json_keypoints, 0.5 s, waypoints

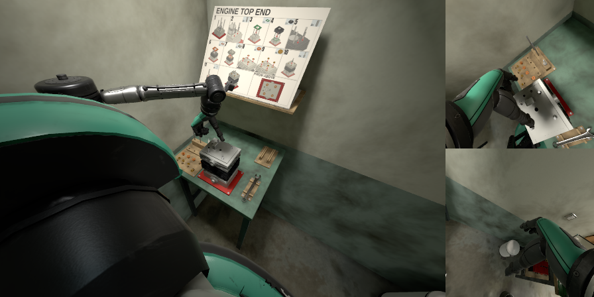R 378 -440 493, 0 0 -100, 100 0 0, 96, tips 15 -12 123, 21 106 124, 4 106 125, -13 107 122, -28 104 102. L 368 411 239, 5 -28 -96, 16 -95 28, 71, tips 15 12 123, 16 -106 124, 6 -44 77, -10 -41 65, -21 -39 60. Base. Head 43 45. Camera 64 56 641, 51 48 -71, 68 -73 -1
{"right": {"points": [377.9, -439.9, 613.0, 319.9, -439.8, 493.0, 435.9, -439.8, 493.0], "thumb": [14.9, -12.0, 123.1], "index": [21.1, 105.6, 124.2], "middle": [3.9, 106.3, 125.3], "ring": [-12.6, 106.7, 121.6], "little": [-28.2, 104.4, 102.2]}, "left": {"points": [362.0, 444.2, 354.3, 375.7, 367.8, 252.0, 361.0, 454.3, 226.3], "thumb": [15.1, 11.5, 123.2], "index": [15.7, -105.7, 123.7], "middle": [6.1, -44.1, 76.9], "ring": [-9.7, -40.5, 65.5], "little": [-21.1, -38.8, 59.6]}, "base": [0.0, 0.0, 0.000], "head": [0.751, 0.784]}

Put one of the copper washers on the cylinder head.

{"right": {"points": [378.0, -439.8, 612.9, 320.0, -439.8, 492.9, 436.0, -439.8, 492.9]}, "left": {"points": [359.4, 462.5, 349.8, 369.2, 396.6, 243.9, 360.7, 464.0, 224.7], "thumb": [15.1, -4.0, 123.4], "index": [15.0, -93.2, 125.0], "middle": [6.0, -43.2, 74.3], "ring": [-9.7, -40.6, 65.3], "little": [-20.8, -38.8, 59.6]}, "base": [0.1, 0.0, 0.000]}
